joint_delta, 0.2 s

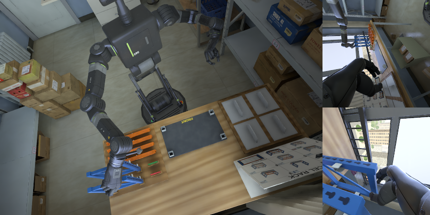R joints 84 35 -70 51 18 -81 11, 652 -504 280, -19 -75 -63, 97 -25 1, 33, tips 15 23 124, 24 71 125, 6 71 125, -10 40 66, -22 39 59. L joints -31 47 41 127 98 -64 -104, 339 360 173, 77 0 -64, -1 100 0, 24, tips 15 -27 124, 24 -67 125, 6 -66 125, -10 -40 66, -21 -39 60. Torso joints 366. Base. Camera 886 -177 1069, -47 8 -88, 51 84 -19

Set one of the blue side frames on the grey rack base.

R500500500500500500500491t500504500i500495500m500495500l500500500 L500500500500500500500499t500500500i500500500m501500500r499500500l501500500 B500500500
